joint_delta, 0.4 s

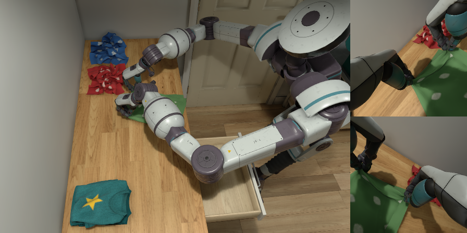R joints 69 60 -44 108 41 -73 51, 750 -381 864, -1 0 -100, 98 -21 -1, 0, tips 23 46 153, 30 61 154, 9 60 154. L joints 104 12 -87 84 48 -63 52, 798 -208 866, 0 -1 -100, -88 47 -1, 0, tips 21 -48 153, 30 -63 155, 7 -53 150. Torso joints 426. Base. Camera 801 720 2019, -17 -59 -79, -98 20 5

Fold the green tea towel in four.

R510506506514507482499501t503534485i499479490m498490494 L513503508512514484499500t505464484i498526488m500503498 B500500500
